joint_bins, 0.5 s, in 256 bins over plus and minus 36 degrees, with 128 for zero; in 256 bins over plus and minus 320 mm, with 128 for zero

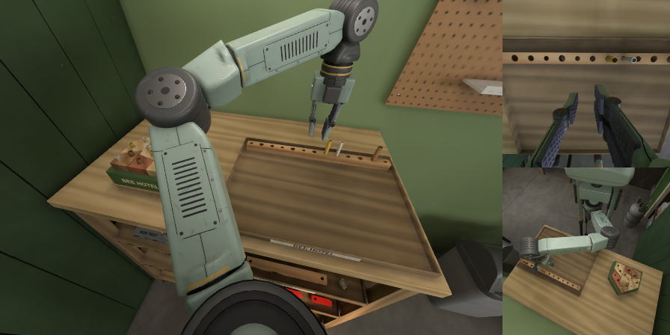R joints -30 116 76 89 63 103 -54, 692 -172 151, -1 -1 -100, -19 -98 1, 24. Torso joints 597. Base. Head 2 45. Camera 238 2 449, 71 2 -70, 3 -100 0

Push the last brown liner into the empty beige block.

207 127 157 73 139 126 112 52 128 128 128 128 128 128
